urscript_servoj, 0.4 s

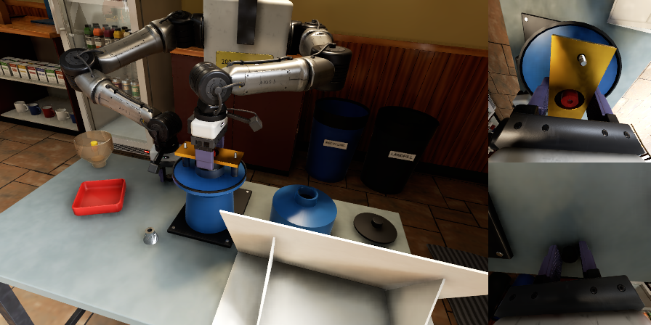R joints 71 47 -99 112 68 -74 -115, 436 -205 18, 0 0 -100, 9 -100 0, 32. L joints 89 3 -91 66 89 -89 -40, 592 -54 200, 0 0 -100, 98 -22 0, 58. Torso joints 251. Camera 1156 25 552, -84 0 -54, -4 100 6
servoj([1.2324, 0.8145, -1.7334, 1.9592, 1.1877, -1.2903, -2.0100]) # right
rq_move(169) # right
servoj([1.5497, 0.0469, -1.5838, 1.1439, 1.5567, -1.5506, -0.6955]) # left
rq_move(98) # left
set_torso([0.251])

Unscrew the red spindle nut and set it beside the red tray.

servoj([1.2490, 0.8216, -1.7244, 1.9753, 1.2045, -1.3075, -2.0087]) # right
servoj([1.5636, 0.0462, -1.5732, 1.1424, 1.5646, -1.5665, -0.6967]) # left
rq_move(128) # left
